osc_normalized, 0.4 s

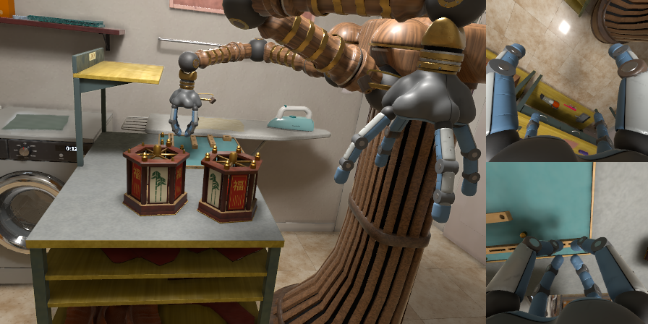R 684 -270 134, 3 1 -100, 65 76 2, 27, tips 0 -23 179, 24 0 179, 0 24 179, -24 0 179. L 202 655 340, 0 0 -100, 0 -100 0, 195, tips 0 110 179, 110 0 179, 0 -110 179, -110 0 179. Base. Camera 511 1218 544, -6 -94 -33, -99 2 10

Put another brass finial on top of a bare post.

[0.069, -0.569, -0.215, 0.001, 0.031, 0.091, 0.72, 0.000, 0.000, 0.000, 0.000, 0.000, 0.000, 0.000, 0.000, 0.000, 0.000, 0.000, 0.000, 0.000, -0.002, 0.001, 0.000, 0.000, 0.000, -1.00, 0.000, 0.000, 0.000, 0.000, 0.000, 0.000, 0.000, 0.000, 0.000, 0.000, 0.000, 0.000, 0.000, 0.000, 0.000]
